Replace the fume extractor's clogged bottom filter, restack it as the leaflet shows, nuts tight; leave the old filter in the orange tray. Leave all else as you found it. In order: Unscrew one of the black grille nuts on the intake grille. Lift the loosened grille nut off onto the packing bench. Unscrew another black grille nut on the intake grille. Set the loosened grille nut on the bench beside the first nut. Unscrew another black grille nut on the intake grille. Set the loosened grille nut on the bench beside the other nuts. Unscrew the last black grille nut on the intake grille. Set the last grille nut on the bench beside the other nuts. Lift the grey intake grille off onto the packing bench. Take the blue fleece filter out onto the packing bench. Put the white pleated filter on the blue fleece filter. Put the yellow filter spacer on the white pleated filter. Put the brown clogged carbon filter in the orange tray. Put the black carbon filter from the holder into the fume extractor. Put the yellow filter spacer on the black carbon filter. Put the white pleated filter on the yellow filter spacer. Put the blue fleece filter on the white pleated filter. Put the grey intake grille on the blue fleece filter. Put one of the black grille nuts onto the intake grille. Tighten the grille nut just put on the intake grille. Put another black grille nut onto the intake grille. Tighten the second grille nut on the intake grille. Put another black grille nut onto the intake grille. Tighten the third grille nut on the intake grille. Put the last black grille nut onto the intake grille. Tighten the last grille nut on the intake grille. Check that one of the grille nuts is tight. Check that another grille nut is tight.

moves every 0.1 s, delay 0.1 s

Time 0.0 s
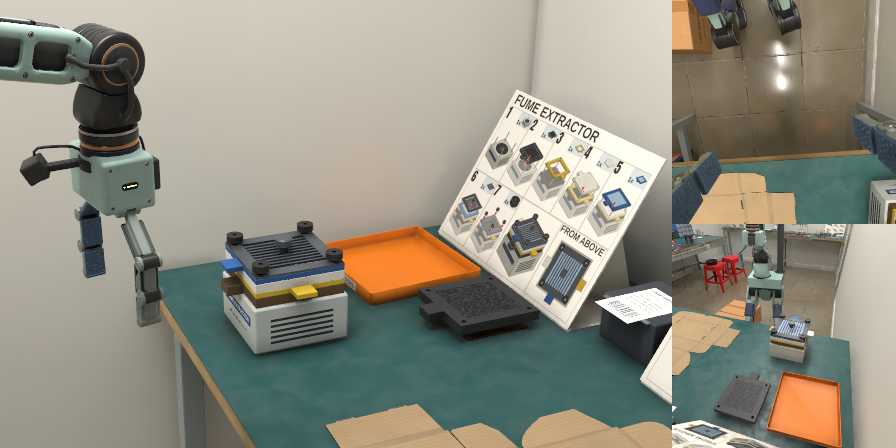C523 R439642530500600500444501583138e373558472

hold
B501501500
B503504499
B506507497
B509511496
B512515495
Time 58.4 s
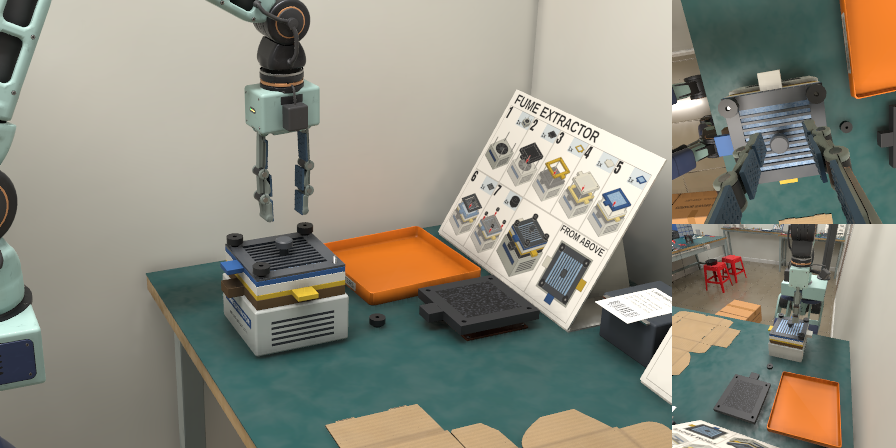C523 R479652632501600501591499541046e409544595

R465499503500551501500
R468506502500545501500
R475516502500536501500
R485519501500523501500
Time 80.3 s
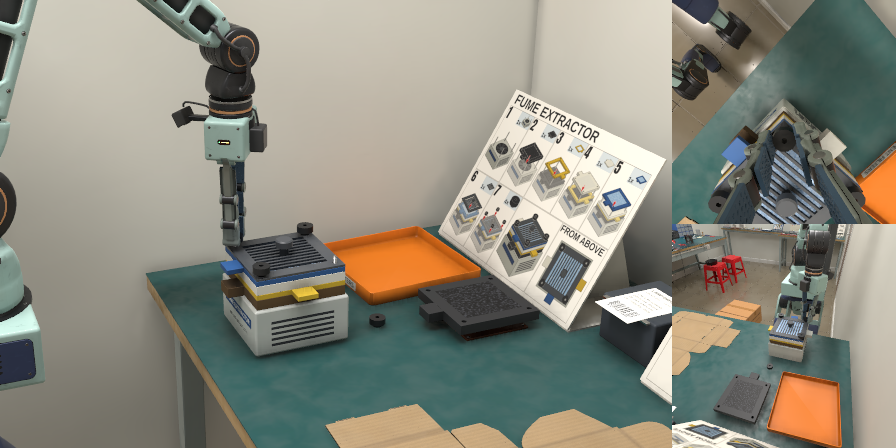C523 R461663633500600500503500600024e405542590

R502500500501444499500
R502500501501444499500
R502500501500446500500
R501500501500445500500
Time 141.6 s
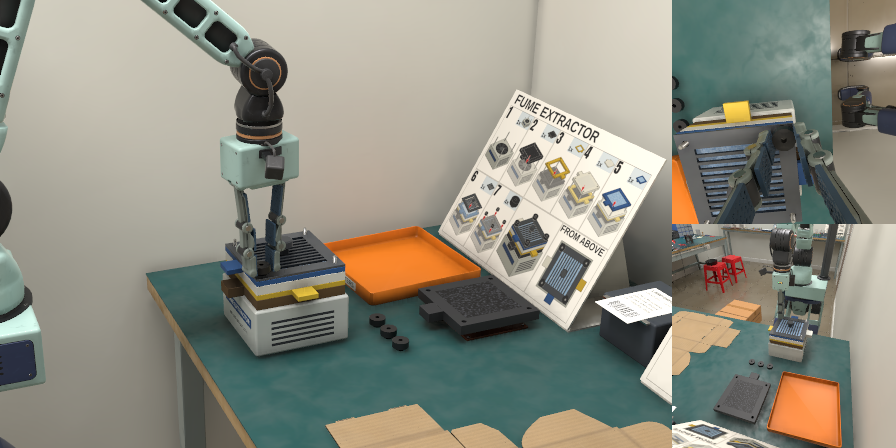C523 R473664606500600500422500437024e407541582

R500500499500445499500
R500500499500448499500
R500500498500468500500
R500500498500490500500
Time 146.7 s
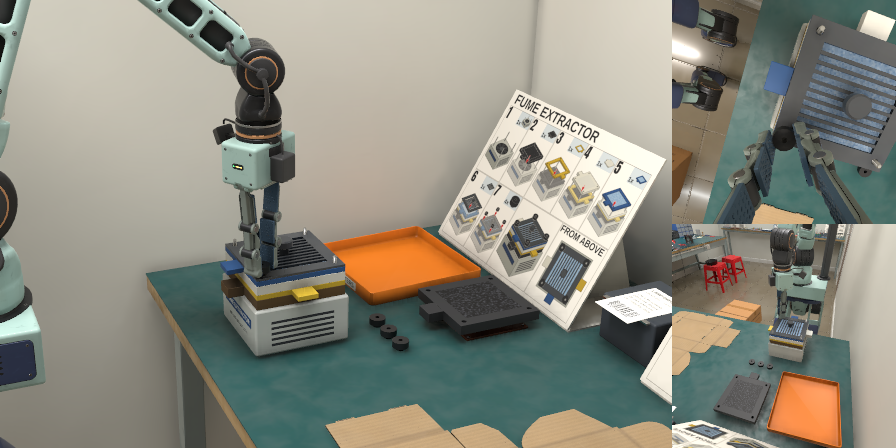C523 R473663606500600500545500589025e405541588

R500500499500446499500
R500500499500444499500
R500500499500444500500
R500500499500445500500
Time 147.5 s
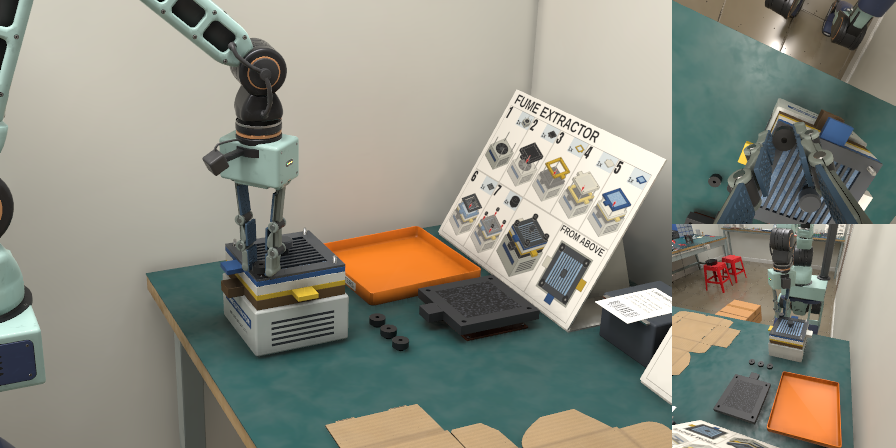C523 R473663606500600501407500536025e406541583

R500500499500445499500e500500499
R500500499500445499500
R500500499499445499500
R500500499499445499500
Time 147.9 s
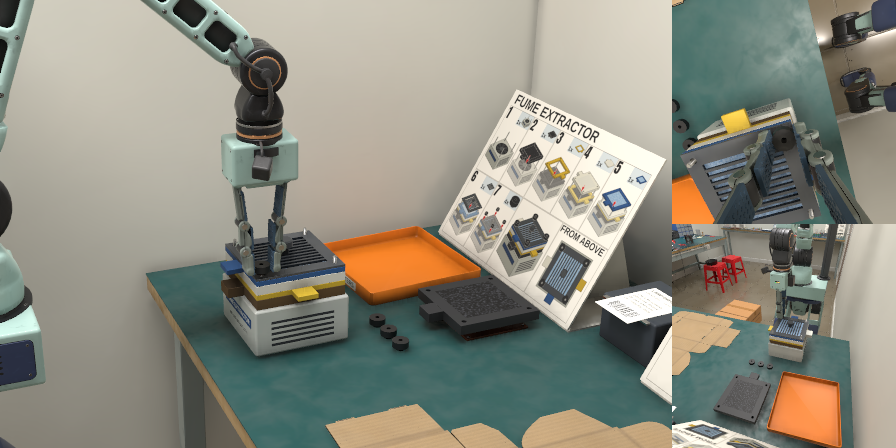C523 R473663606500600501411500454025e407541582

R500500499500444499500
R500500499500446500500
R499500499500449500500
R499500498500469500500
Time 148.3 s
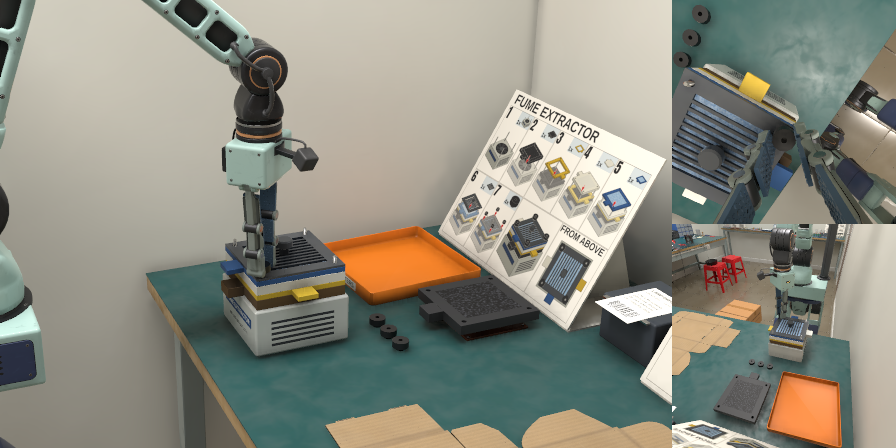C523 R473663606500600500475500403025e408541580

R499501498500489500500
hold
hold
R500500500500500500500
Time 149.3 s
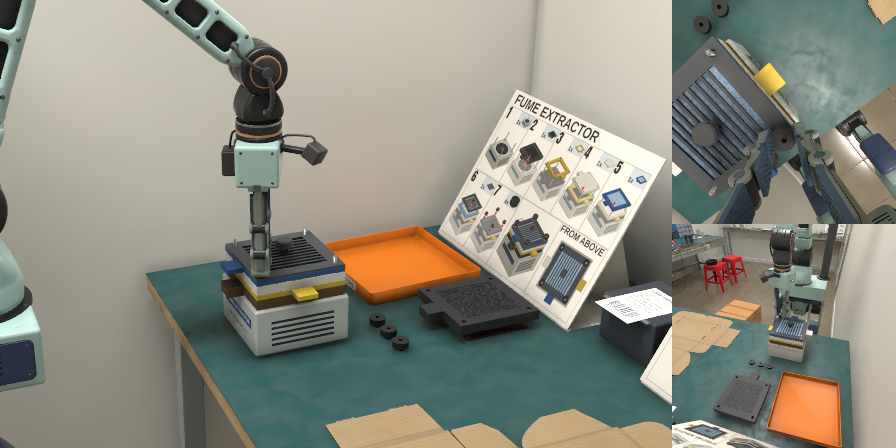C523 R473663606500600500490500401026e408541579

R500500500500556500500
R501500501500555501500
R500500501500554501500
R500500500500555500500
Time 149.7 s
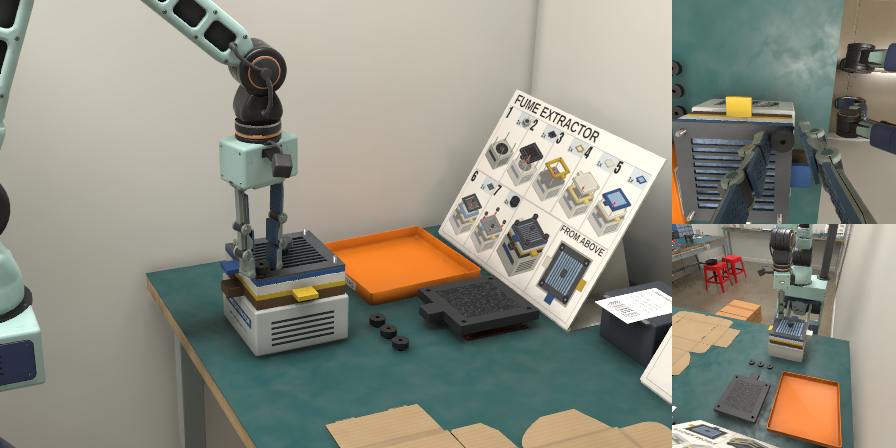C523 R473663606500600500419500442035e407541581

R500500500500555500500
R500500500500555500500
R500500500500556500500
R500500500500554500500
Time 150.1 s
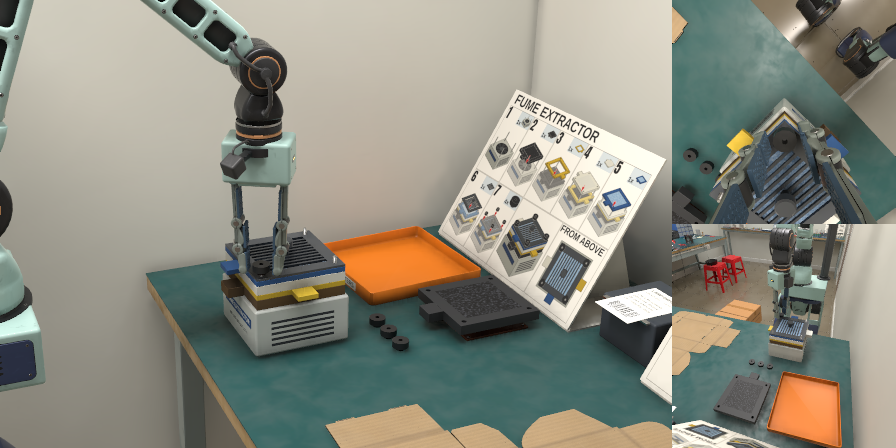C523 R473663606500600500402500522035e406541582

R500500500500554500500
R500500500500554500500
R500500500500555501500e497501508
R500501500500555501500
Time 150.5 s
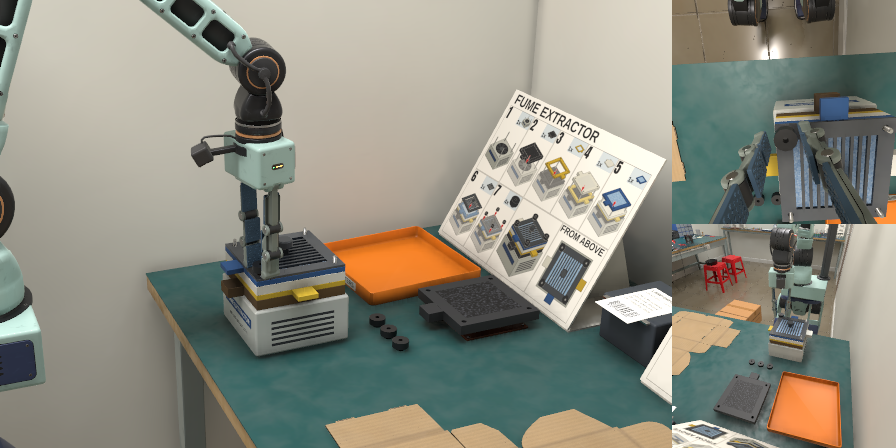C523 R473663606500600500451500587035e406541584

R500501501500555500500
R500500500500555500500
R500499500500555500500
R500500500500555500500
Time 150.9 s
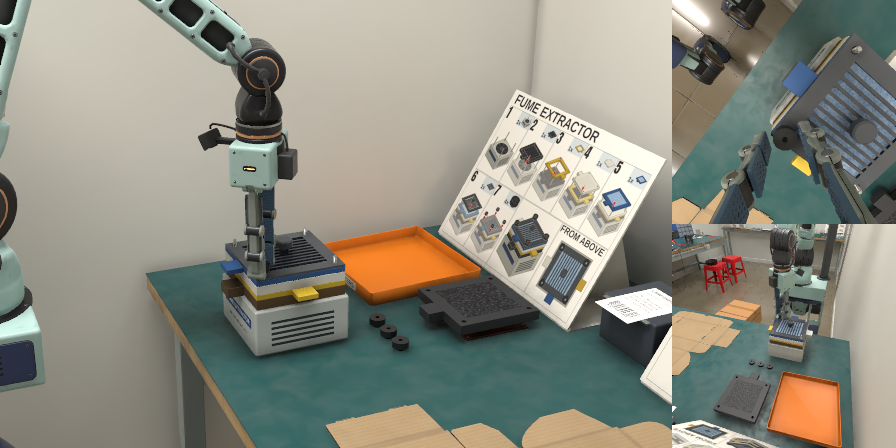C523 R473663606500600500532500595035e405541587

R500500500500554500500
R500500500500554500500
R500500501500554500500
R500500500500555500500e496501511
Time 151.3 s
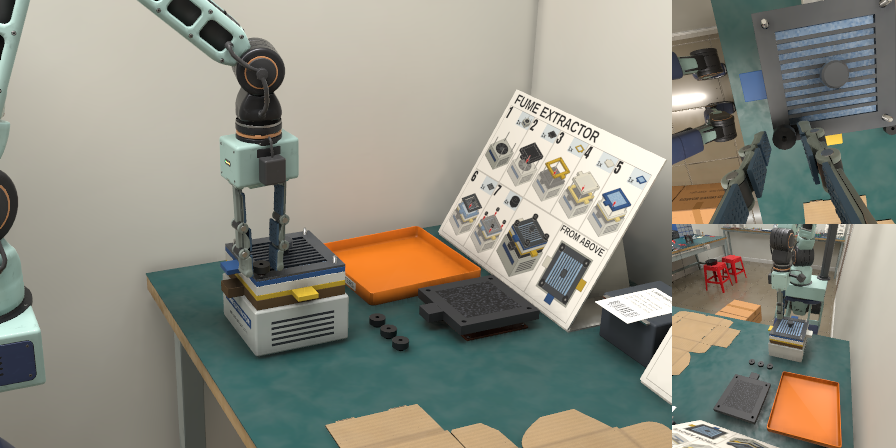C523 R473663606500600500592500540035e404542590

R500500500500555500500
R500500500500556500500
R500500500500554500500
R500500500500555500500
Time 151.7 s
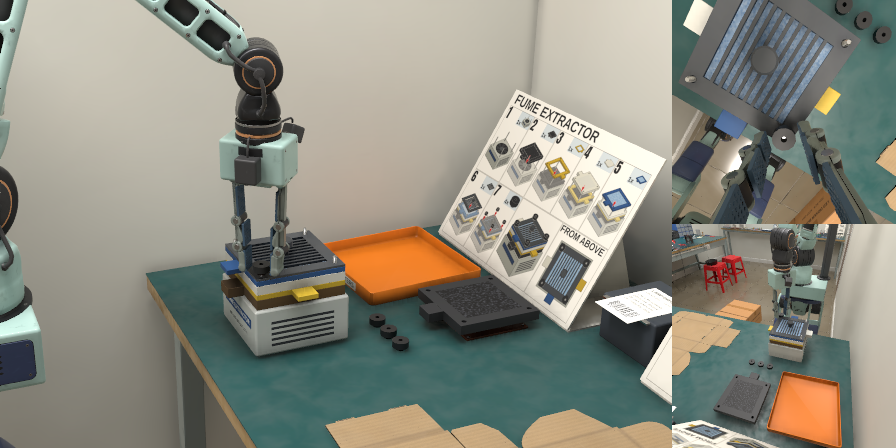C523 R473663606500600500591500459035e402542594

R500500500500546500484
R500500500500508500500
R500501500500467500500
R500500500500449500500
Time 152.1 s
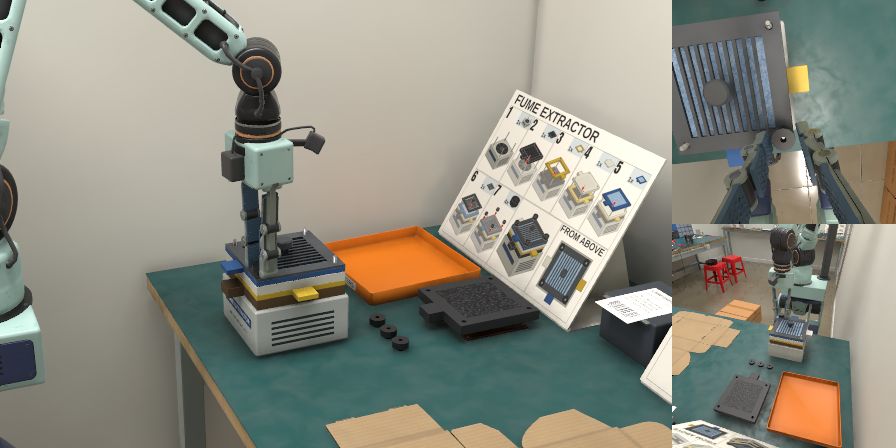C523 R473663606500600500557500418026e401543597

R500500500500444500500
R500500499500446500493
R500500499500445500504
R500500499500445500500
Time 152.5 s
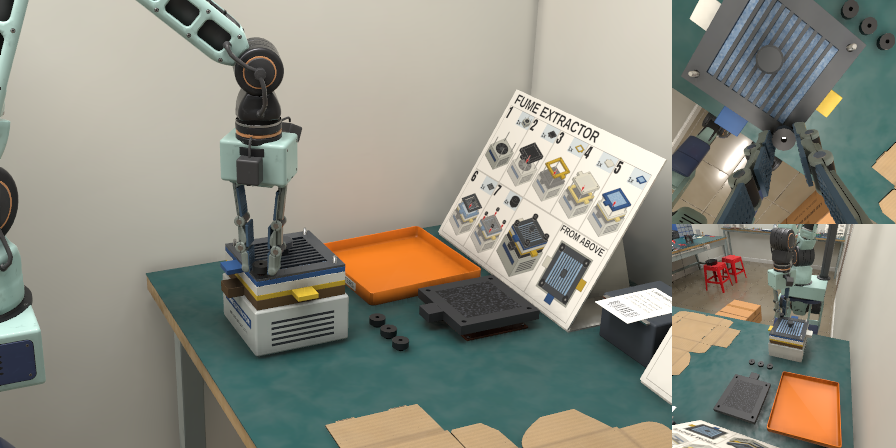C523 R473663606500600500599500484025e403542592

R500500499500445499500
R500500499500445499500
R500500499500445500500
R500500499500445500500
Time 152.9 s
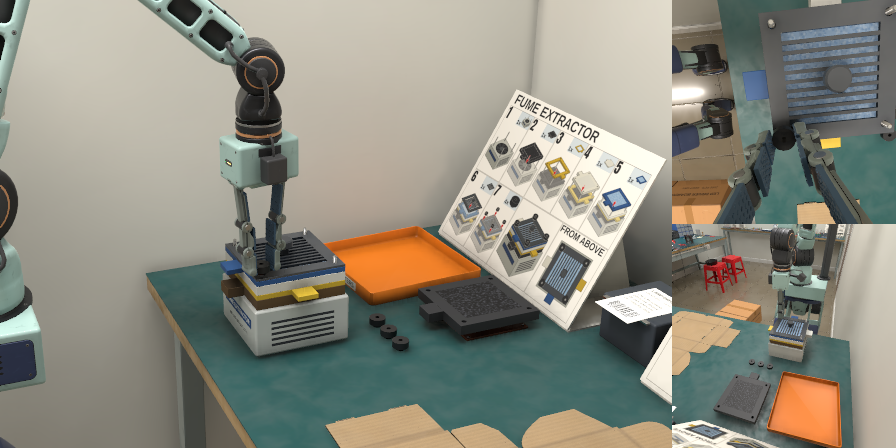C523 R473663606500600500578500563025e404541589

R500500499500444499500
R500500499500444500500
R500500499500446500500
R499500499500446500500
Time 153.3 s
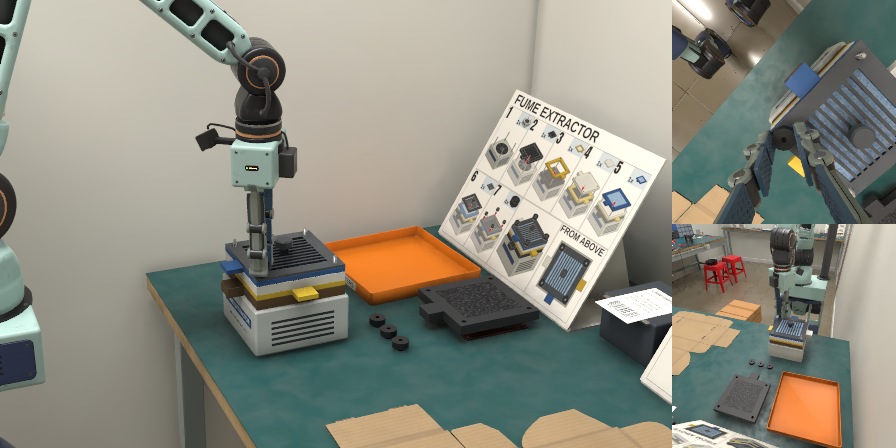C523 R473663606500600500504500600025e405541586

R499500499500445500500
R500500499500445500500
R500500498500445500500
R500500498500446499500
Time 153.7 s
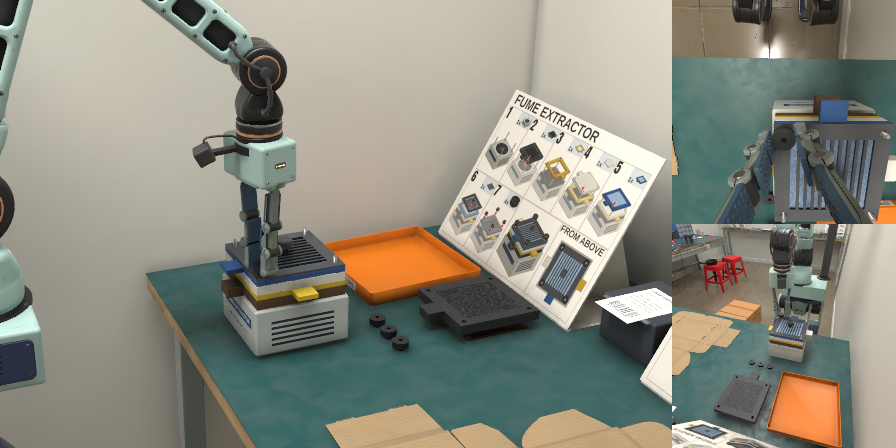C523 R473663606500600500429500570025e406541583

R500500498500445499500
R500500498499445500500
R500500498499445500500e500500500
R500500498500445499500
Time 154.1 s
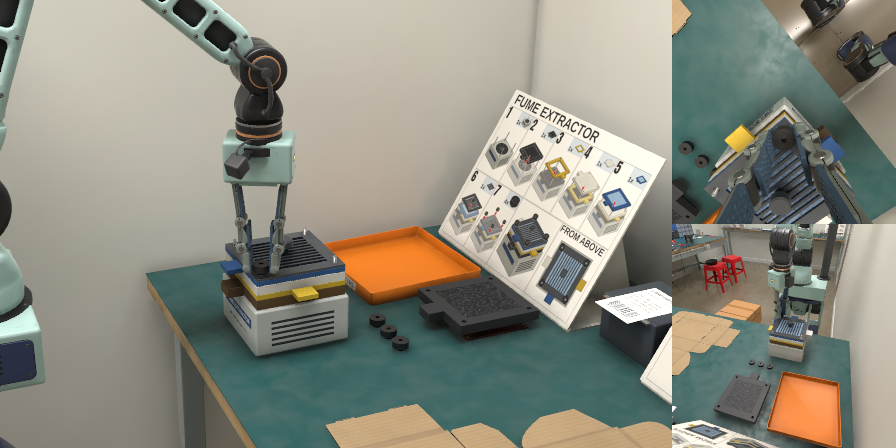C523 R473663606500600500400500494025e407541581

R500500498500445499500
R500500498500446499500
R500500498499444499500
R500500498500445499500
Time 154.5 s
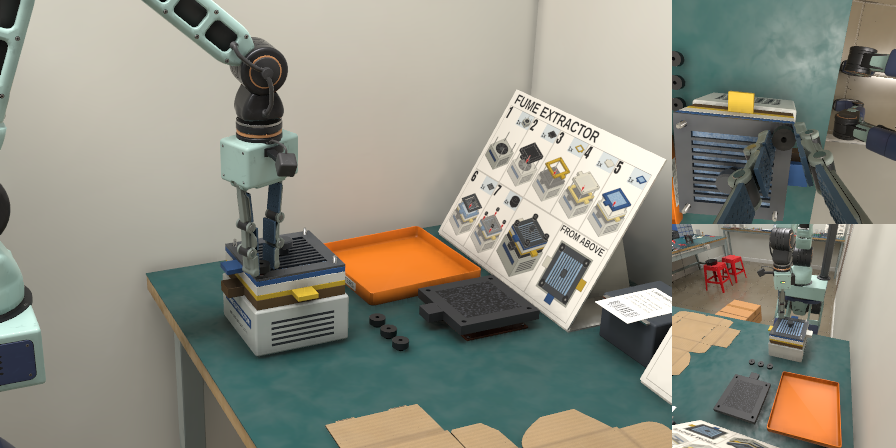C523 R473663606500600501437500422025e407541580

R500500498500449500500
R500500498500468500500
R500500498500490500500
hold
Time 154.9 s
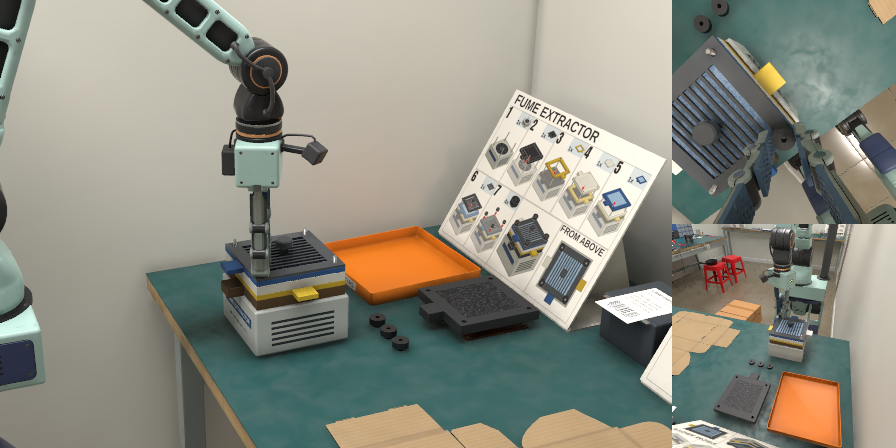C523 R473663606500600500501500400025e408541579

hold
R500500500500500500500
hold
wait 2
R500500499500524500510
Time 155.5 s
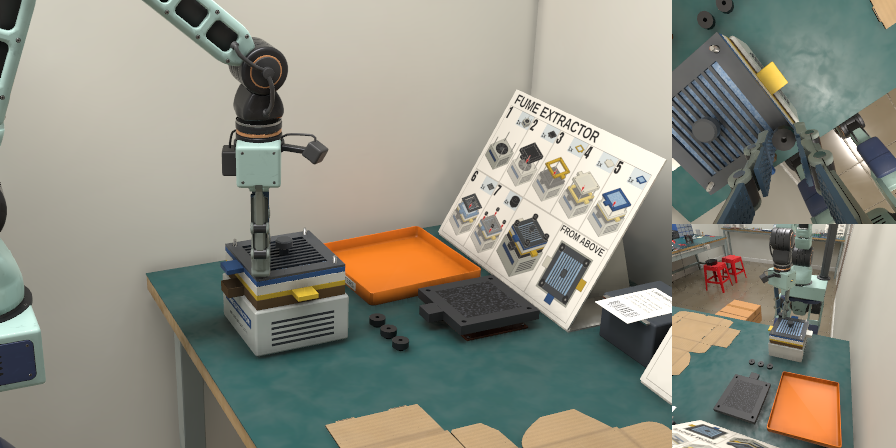C523 R473663606500600500504500400025e408541579

R500500498500548500500
R500500498500556500500
R500500500500554500500
R500500501500555501500
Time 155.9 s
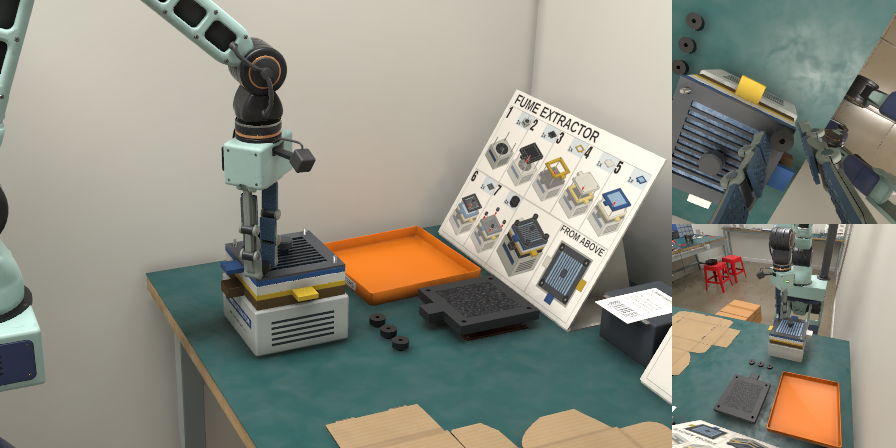C523 R473663606500600500450501414035e407541580

R500500501500556501500
R500500500500555500500
R500500500500555500500
R500500500500555500500
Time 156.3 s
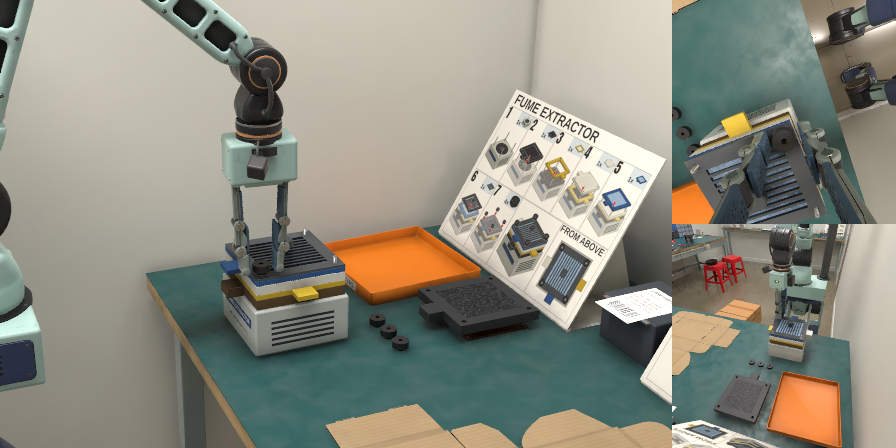C523 R473663606500600500402500480035e407541581

R500500500500555501500
R500500500500554501500
R500500500500555500500
R500500500500555500500
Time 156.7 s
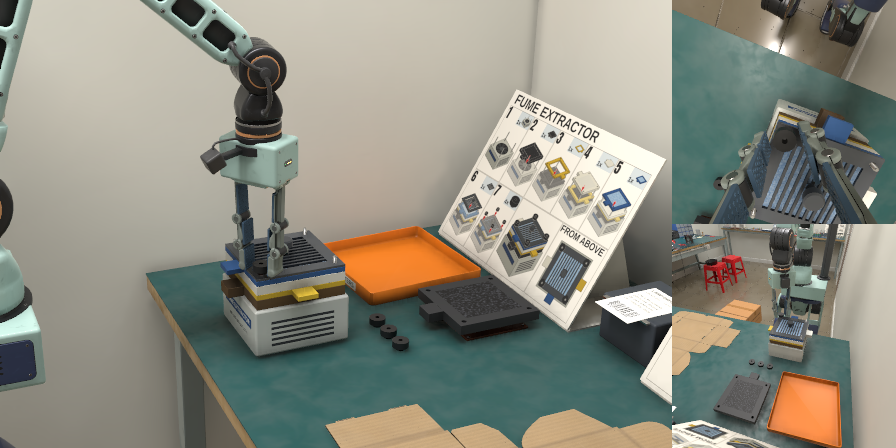C523 R473663606500600500419500559035e406541583

R500500500500554500500
R500500501500555501500e498501509
R500500500500555501500
R500500500500554500500
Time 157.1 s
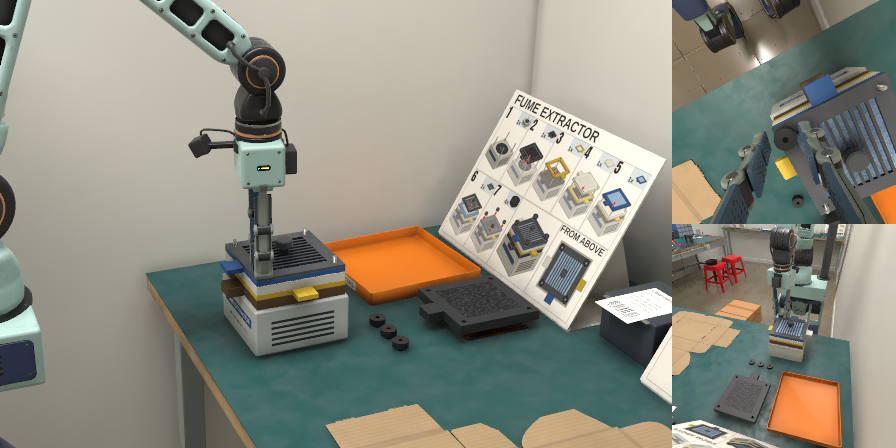C523 R473663606500600500491500600035e405541585

R500500500500554500500
R500500500500554500500
R500501500500555500500
R500500500500554500500
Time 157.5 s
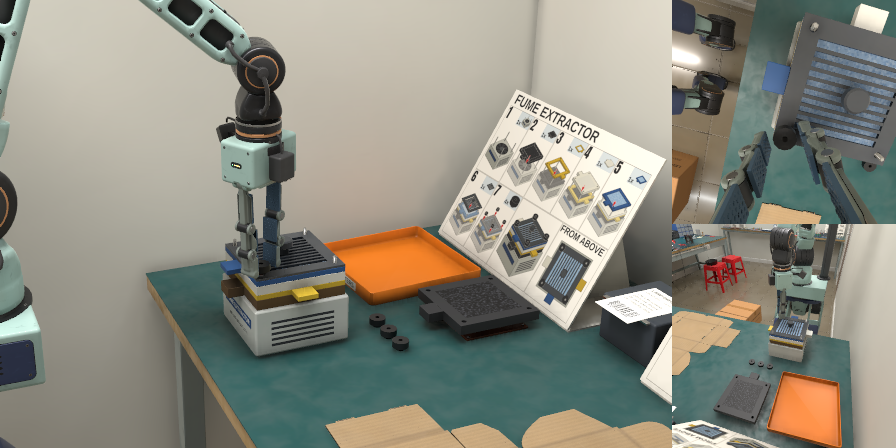C523 R473663606500600500568500574035e404541588

R500500501500554500500
R500500501500556500500
R500500500500547500481
R500500500500508500500
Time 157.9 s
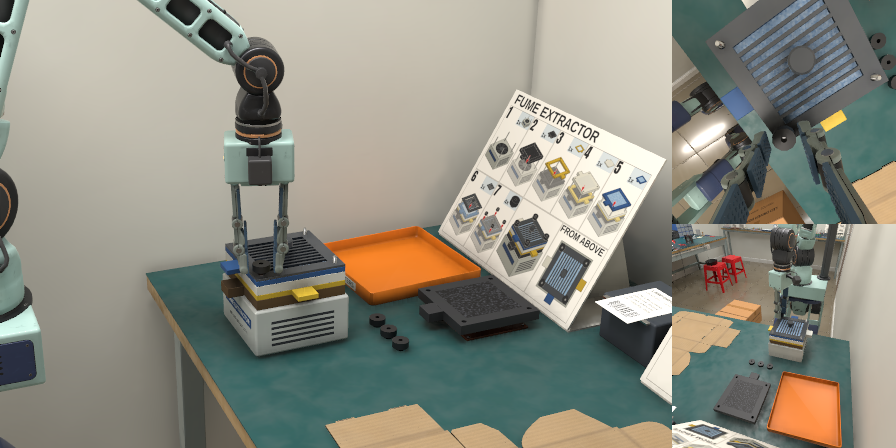C523 R473663606500600500600500499035e403542591

R500500500500467500500
R500500500500448500500
R500500499500445500500
R500500499500445500500
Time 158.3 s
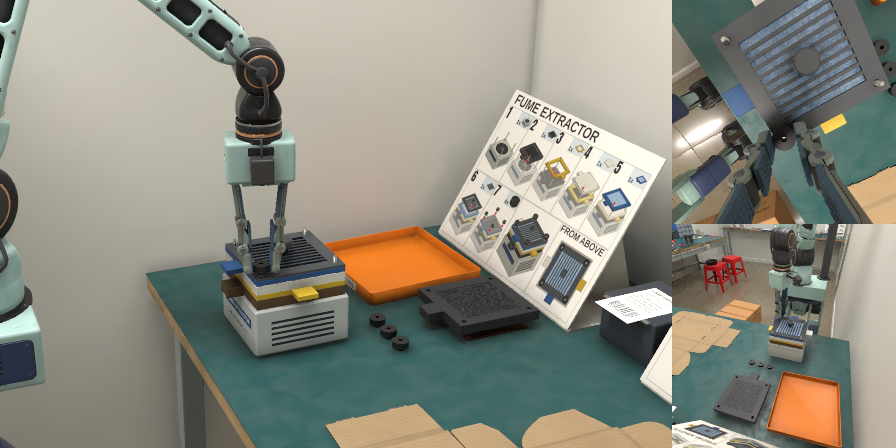C523 R473663606500600500597500526025e404542590

R500500499500444500500
R500500499500445500500
R499500499500446500500
R499500499500445500500
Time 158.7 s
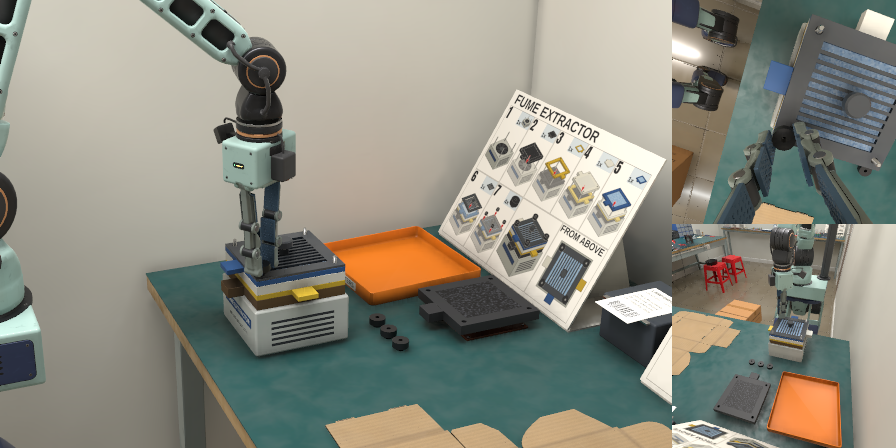C523 R473663606500600500545500589025e405541587

R499500499500445500500
R499500499500445500500
R499500499500445500500e500500498
R499500499500445500500
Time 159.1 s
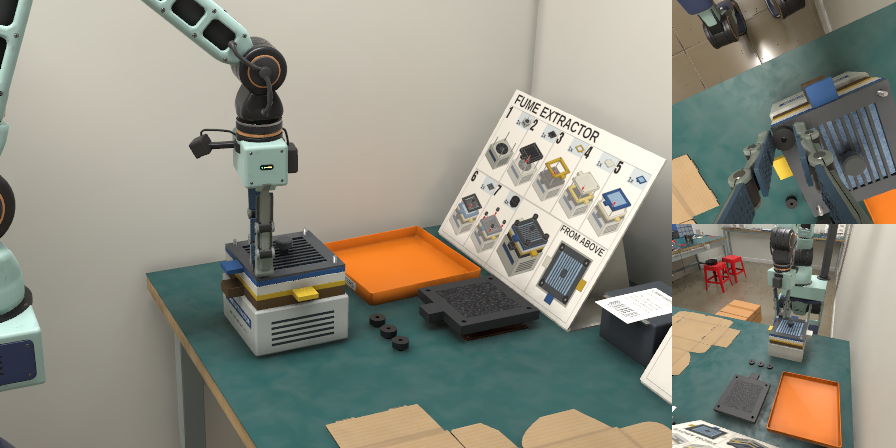C523 R473663606500600500464500593025e406541584

R499500498500446500500
R499500498500445500500
R500500498500444500500
R500500498500445500500
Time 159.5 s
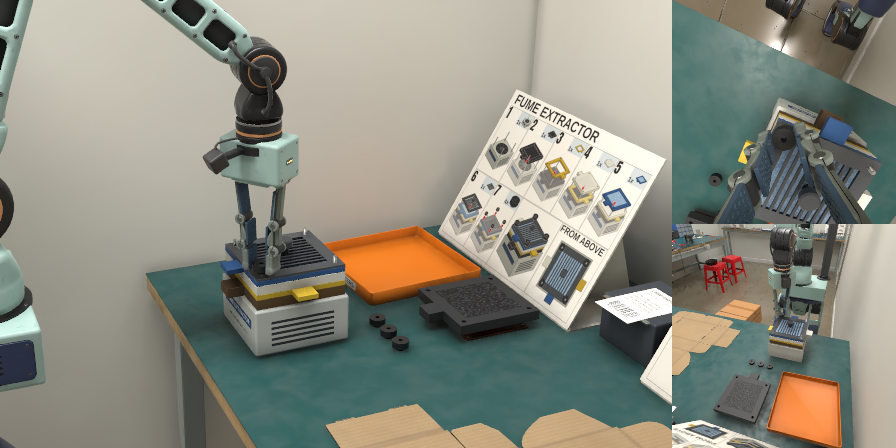C523 R473663606500600500407500536025e406541583

R500500499500446500500
R500500499500446499500
R500500499500444499500
R500499499499445500500
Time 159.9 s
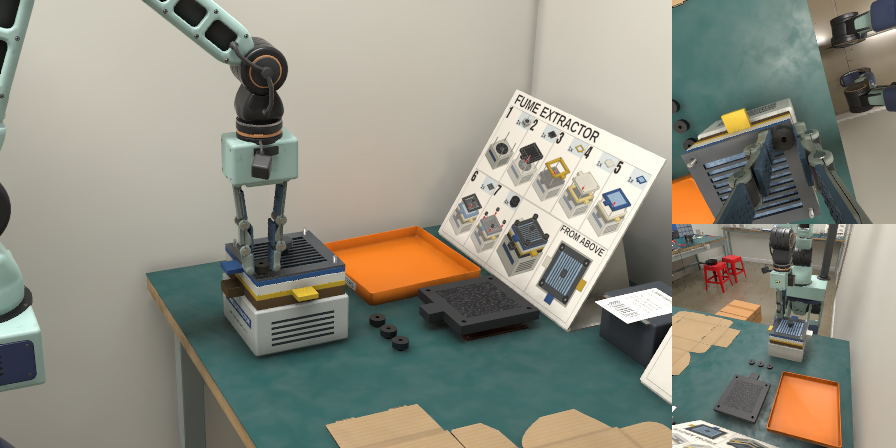C523 R473663606500600501411500454025e407541581

R500499499499446500500
R500499499500446500500
R500499499500450500500
R500497499500469500500
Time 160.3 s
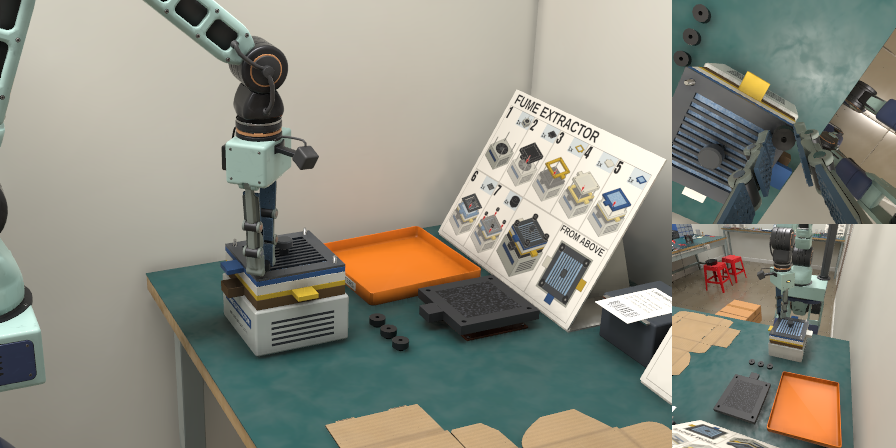C523 R473663606500600500475500403025e408541579

R500495499
hold
R500499499500500500500
hold
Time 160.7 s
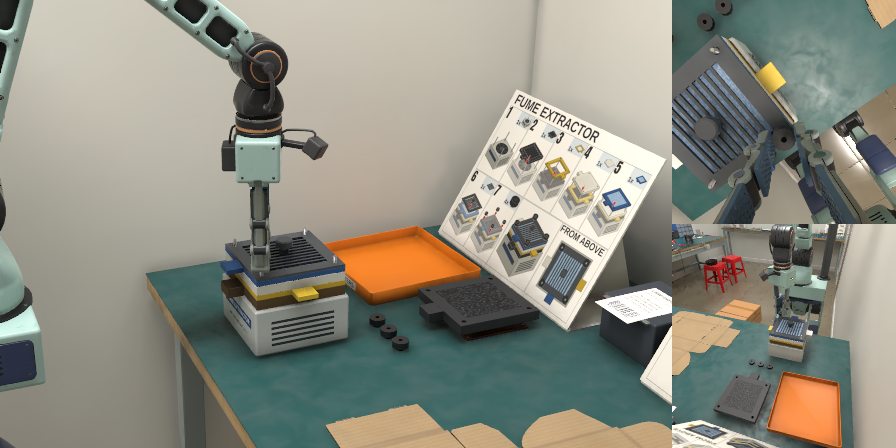C523 R473661606500600500502500400025e407541578

hold
R500496500
R502491500500501500500
R509485500500505500500
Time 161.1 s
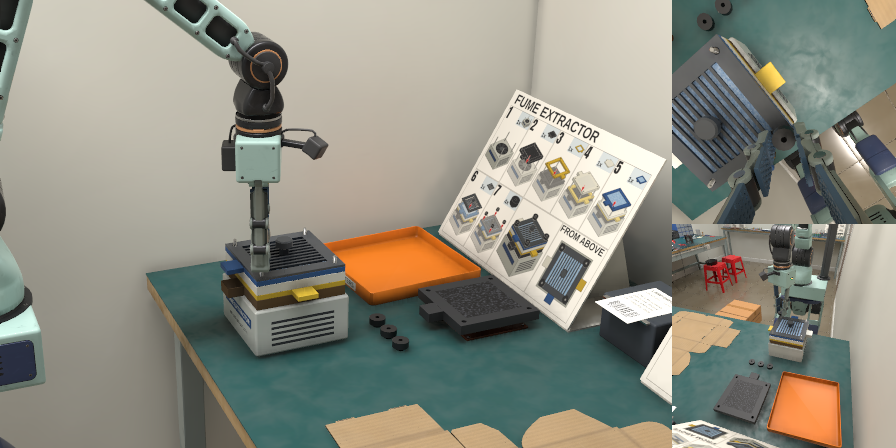C523 R473661606500600500503500400025e407540578

R520483499500510500500
R536494497500517500500
R549507496500523500500
R556516496500526500500e544521516
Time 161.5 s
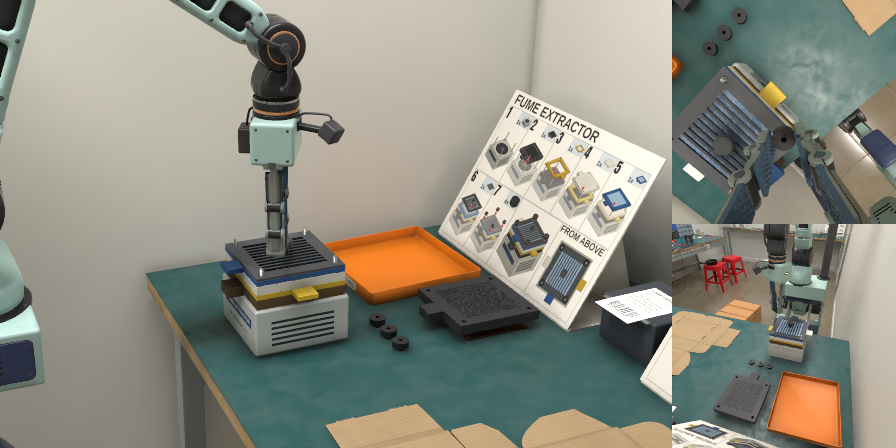C523 R482655605500600500488500401025e411542578

R555518496500526499500e543524517
R555519496500526498500
R554521496500526498500
R551527496500526499500
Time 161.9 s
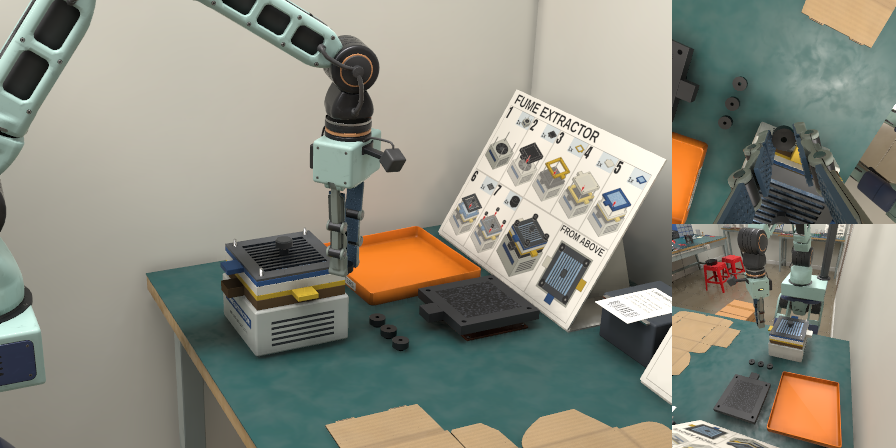C523 R506663603499600500450499413025e431553585

R545534497500526499500
R534543498500526498500
R523550498500526498500
R512548500500521498500
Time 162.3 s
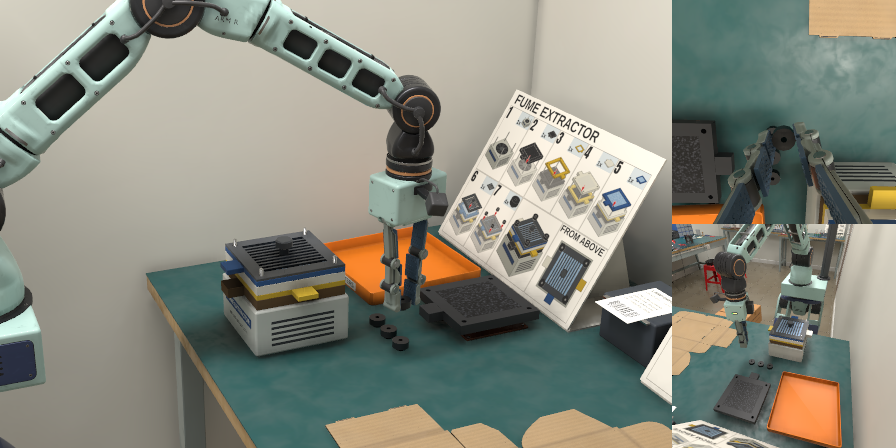C523 R526678601499600500420499440025e448569589

R504541500500514499500
R500527501500507499500
R500514501
R500505500
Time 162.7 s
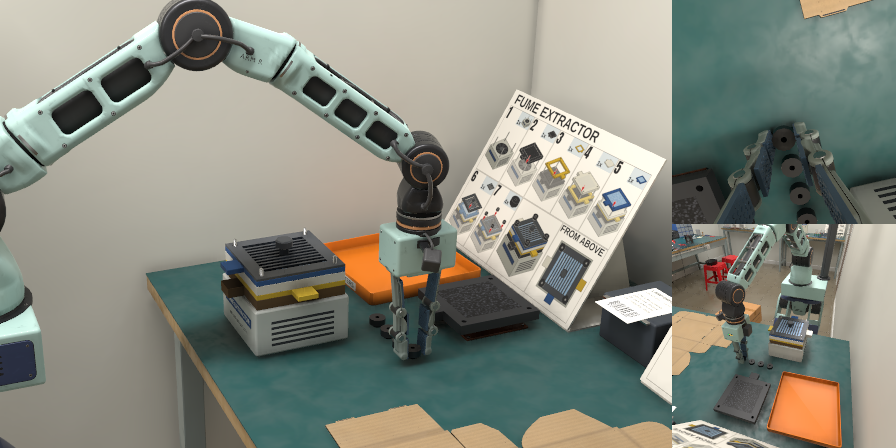C523 R529695601500600500408500460025e455578592

R500502500
hold
hold
R500501500500500500521
hold
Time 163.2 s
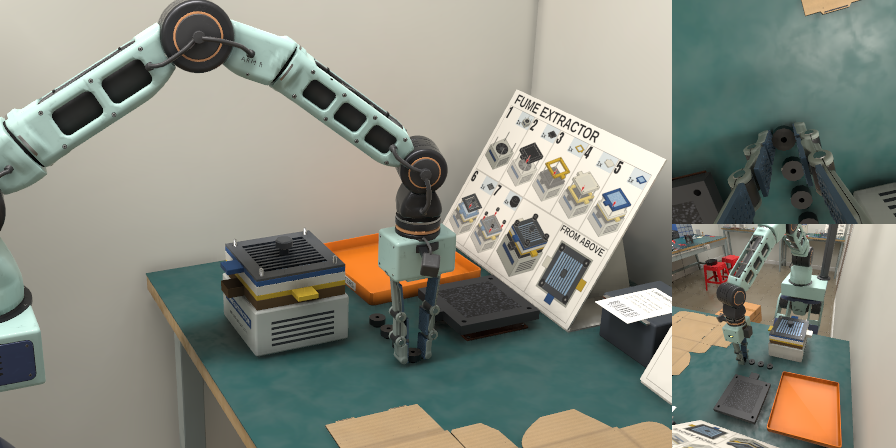C523 R529696601500600500408500460025e455579592

hold
hold
hold
hold
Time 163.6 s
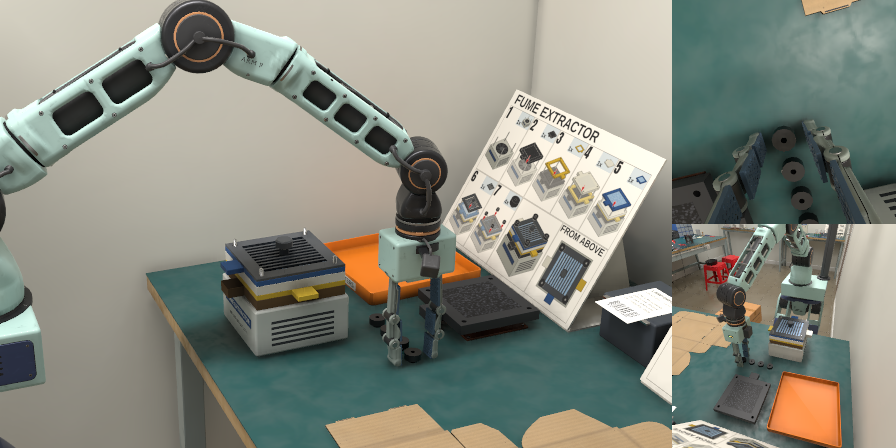C523 R529696601500600500408500460046e455579592

R500496500
R500489500
R500478500500505500500e492490504
R500464500500514500500
R497454502500523500500
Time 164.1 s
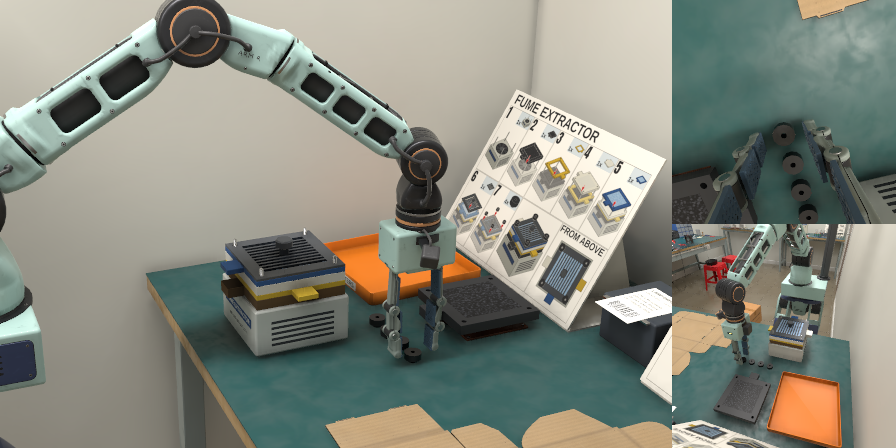C523 R529691601500600500407500463046e453576593

R495448502500529500500
R486448507500533501500
R475453512500534501500
R464464517500534501500
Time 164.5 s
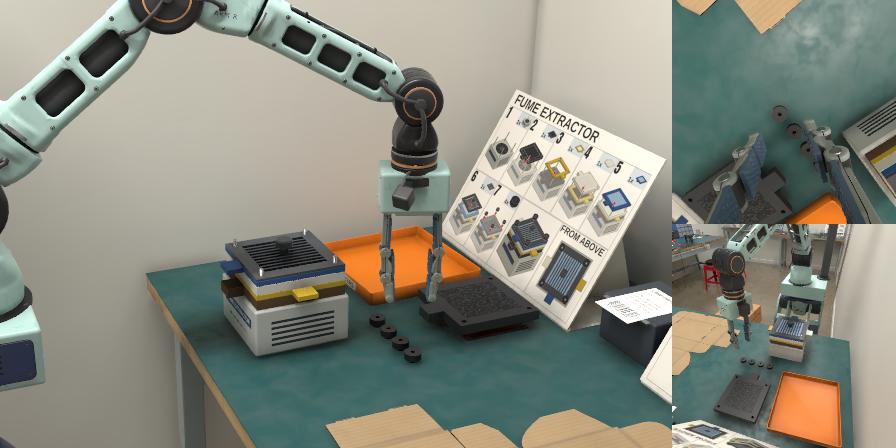C523 R526670603500600500400500504046e444566594

R456475522500534501500
R452484524500533501500
R449486525500534501500
R449488524500534501500e458481506
